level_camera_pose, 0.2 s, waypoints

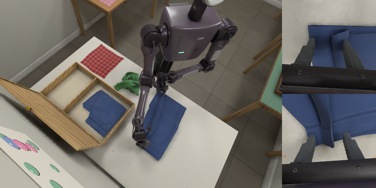R 118 1169 146, 20 97 -14, 78 -24 -57, 50. L 269 1173 566, 17 98 -12, 79 -21 -57, 50. Base. Camera 1208, 8 90 42, 100 -9 0
R530792286520597486578476443050 L567793391517598488579479443050 B500500500

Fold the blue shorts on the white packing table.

R530792287518597487579478442050 L567794391516598490580481442050
